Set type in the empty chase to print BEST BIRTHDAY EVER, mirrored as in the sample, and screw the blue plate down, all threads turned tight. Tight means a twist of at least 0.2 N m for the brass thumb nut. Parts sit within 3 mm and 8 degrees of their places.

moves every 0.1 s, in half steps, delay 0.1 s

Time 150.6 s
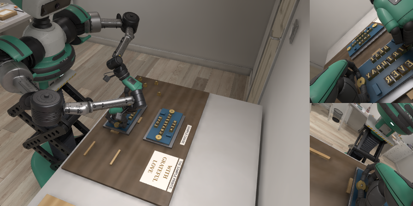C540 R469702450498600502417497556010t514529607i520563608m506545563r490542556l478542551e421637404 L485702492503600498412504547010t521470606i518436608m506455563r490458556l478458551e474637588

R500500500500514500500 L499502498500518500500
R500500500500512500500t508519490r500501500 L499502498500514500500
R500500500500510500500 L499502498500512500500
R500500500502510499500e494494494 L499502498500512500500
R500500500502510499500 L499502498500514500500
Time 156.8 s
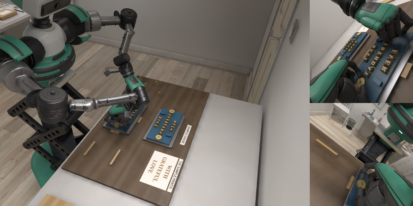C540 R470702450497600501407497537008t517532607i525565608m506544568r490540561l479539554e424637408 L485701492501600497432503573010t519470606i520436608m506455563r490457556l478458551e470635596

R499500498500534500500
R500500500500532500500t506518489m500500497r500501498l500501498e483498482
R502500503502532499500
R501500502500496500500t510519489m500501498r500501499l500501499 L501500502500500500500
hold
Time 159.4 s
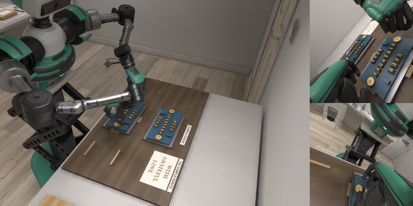C540 R467690444498600501422498562019t516523607i517571608m506543574r490540566l478540559e416634399 L487691497502600498432503573020t517477606i517429608m506456574r490459564l478461559e466630602

R453480389499544498500e400486441 L539480614
R448478380499546498500e391488448 L543478623503502501500
R448480380499546498500e398490461 L543478623
R454482395498542501500e415492474 L539480609
R464486415498534501500e433494484 L531486588
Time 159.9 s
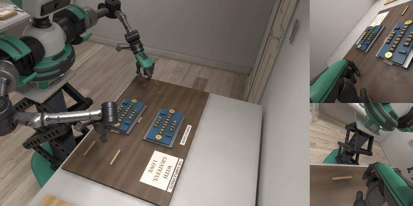C540 R455685415501600501451500587019t516523607i517571608m506543574r490540566l479540559e390630385 L497685527502600499432502573020t517477606i517429608m506456574r490459565l478461559e444628622

R476488440498522501500 L524490560503500501500
R485494463498514501500 L515494537
R493498483 L507498519
R498500497500502500500 L501500506501500502500
R500498500
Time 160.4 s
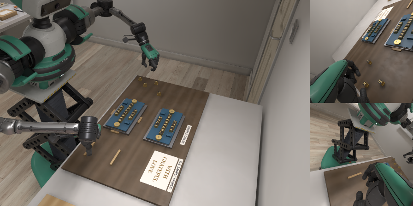C540 R449683401500600500469500595019t516523607i517571608m506543574r490540566l479540559e379629382 L502683542501600500432501573020t517477606i517429608m506456574r490459565l478461559e434629627

hold
hold
hold
hold
hold
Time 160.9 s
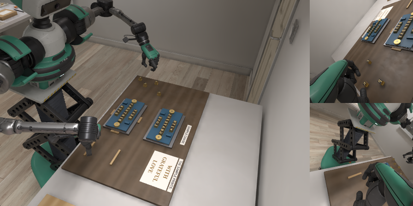C540 R449683401500600500469500595019t516523607i517571608m506543574r490540566l479540559e378629382 L502683542501600500432500573020t517477606i517429608m506456574r490459565l478461559e434629627

hold
hold
hold
hold
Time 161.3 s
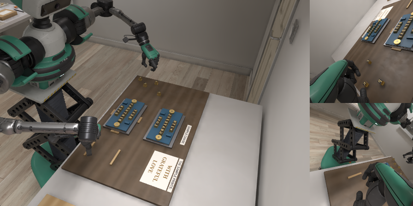C540 R449683401500600500469500595019t516523607i517571608m506543574r490540566l479540559e378629382 L502683542501600500432500573020t517477606i517429608m506456574r490459565l478461559e434629627

hold
R500500500
done
